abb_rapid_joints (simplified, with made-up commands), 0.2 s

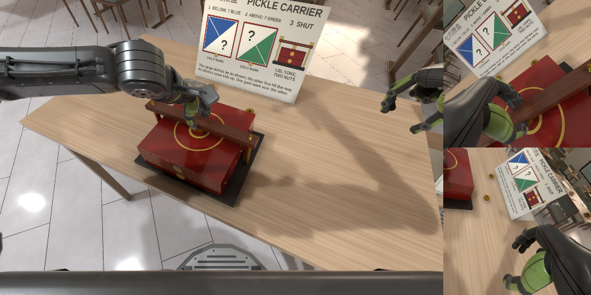R joints 103 95 -79 123 97 -74 7, 369 -368 217, 0 -1 -100, 93 38 0, 47, tips 15 16 124, 24 78 125, 6 78 125, -10 40 66, -21 39 59. L joints 99 39 -94 123 65 -69 65, 436 57 138, -1 -1 -100, -91 42 1, 27, tips 15 -25 124, 24 -66 126, 6 -67 126, -10 -43 56, -22 -42 51. Torso joints 366. Base. Head 0 55. Camera 93 -2 504, 57 0 -82, 0 -100 0
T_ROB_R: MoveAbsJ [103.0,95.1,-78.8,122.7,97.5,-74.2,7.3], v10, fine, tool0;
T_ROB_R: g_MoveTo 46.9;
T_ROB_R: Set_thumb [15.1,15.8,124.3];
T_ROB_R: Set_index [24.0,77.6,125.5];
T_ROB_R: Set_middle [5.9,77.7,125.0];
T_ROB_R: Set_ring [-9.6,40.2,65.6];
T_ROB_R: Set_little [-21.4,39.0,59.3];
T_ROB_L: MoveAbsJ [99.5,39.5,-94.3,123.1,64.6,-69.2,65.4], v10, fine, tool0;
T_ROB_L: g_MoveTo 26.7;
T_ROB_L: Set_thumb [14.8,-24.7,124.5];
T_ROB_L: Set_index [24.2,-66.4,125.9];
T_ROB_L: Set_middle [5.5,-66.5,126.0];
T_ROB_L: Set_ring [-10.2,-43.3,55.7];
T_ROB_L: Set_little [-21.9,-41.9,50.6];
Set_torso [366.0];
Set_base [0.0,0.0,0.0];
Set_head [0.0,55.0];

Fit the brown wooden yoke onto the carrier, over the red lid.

T_ROB_R: MoveAbsJ [103.0,95.0,-78.8,122.7,97.4,-74.2,7.4], v10, fine, tool0;
T_ROB_R: Set_thumb [15.1,15.9,124.3];
T_ROB_R: Set_index [23.9,77.7,125.5];
T_ROB_R: Set_middle [5.9,77.8,125.0];
T_ROB_R: Set_ring [-9.6,40.2,65.4];
T_ROB_R: Set_little [-20.9,38.8,58.7];
T_ROB_L: MoveAbsJ [99.5,39.5,-94.3,123.1,64.6,-69.1,65.3], v10, fine, tool0;
T_ROB_L: g_MoveTo 35.4;
T_ROB_L: Set_thumb [14.8,-19.3,124.4];
T_ROB_L: Set_index [24.2,-73.4,125.8];
T_ROB_L: Set_middle [5.5,-73.1,125.9];
T_ROB_L: Set_ring [-10.2,-43.0,56.6];
T_ROB_L: Set_little [-21.4,-41.9,50.6];
Set_base [0.1,0.2,0.0];
